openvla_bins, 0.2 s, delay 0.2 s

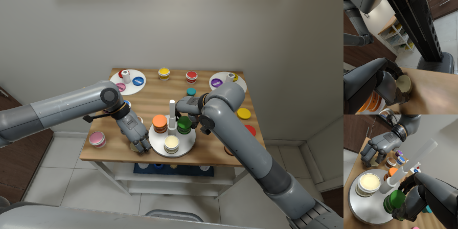R 48 25 622, 0 54 84, -81 -49 32, 51, tips 15 11 123, 26 79 124, 6 78 124, -14 43 57. L -127 107 621, 4 55 83, -73 -55 40, 47, tips 16 -15 124, 27 -80 125, 6 -79 124, -13 -41 60. Base. Head 5 55. Camera 589, 0 -57 -82

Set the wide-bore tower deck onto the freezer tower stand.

129 122 121 128 128 128 166 128 123 128 129 133 128 128 134 128 128 127 131 152 116 105 130 118 111 87 128 128 128 128 128 128 128 128 128 128 128 128 128 128 128 128 128
